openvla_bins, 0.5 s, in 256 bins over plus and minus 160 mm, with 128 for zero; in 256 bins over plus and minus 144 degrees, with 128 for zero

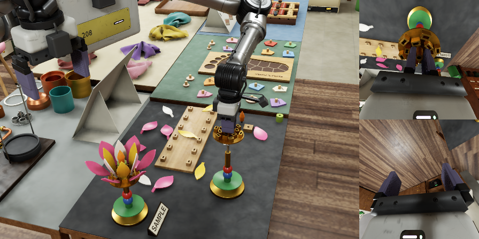R -218 -72 717, 5 83 55, 68 -43 60, 94. L 153 22 1259, 5 83 55, -32 53 -78, 16. Base. Camera 975, -5 -83 -55

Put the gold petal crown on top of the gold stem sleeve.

128 128 128 128 128 128 255 129 139 131 128 128 128 34 128 128 128
